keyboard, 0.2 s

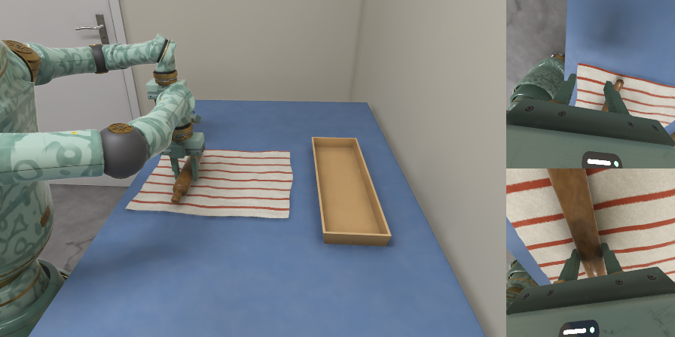R -191 525 836, 2 100 -1, 99 -2 -10, 39. L -260 448 1040, 0 100 -1, 99 0 -12, 52. Base. Camera 549, -1 52 86, 100 2 0

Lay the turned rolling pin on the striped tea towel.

R> s1 z27
